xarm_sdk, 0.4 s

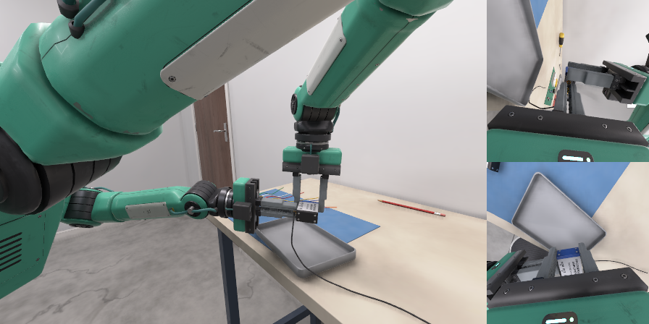R 384 -509 110, 0 7 -100, -8 -99 -7, 39. L 359 -473 106, -4 -100 -8, 0 -8 100, 5. Camera -103 -509 300, 95 27 -18, 26 -96 -8
right.set_servo_cartesian([384.4, -509.0, 109.7, -175.9, 0.4, -4.6])
right.set_gripper_position(301)
left.set_servo_cartesian([359.1, -472.7, 106.1, 94.4, 0.1, -2.5])
left.set_gripper_position(37)

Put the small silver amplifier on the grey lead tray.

right.set_servo_cartesian([384.4, -511.8, 109.5, -176.2, 0.3, -4.5])
right.set_gripper_position(2)
left.set_servo_cartesian([359.0, -473.2, 105.9, 94.3, 0.1, -2.5])
left.set_gripper_position(1)
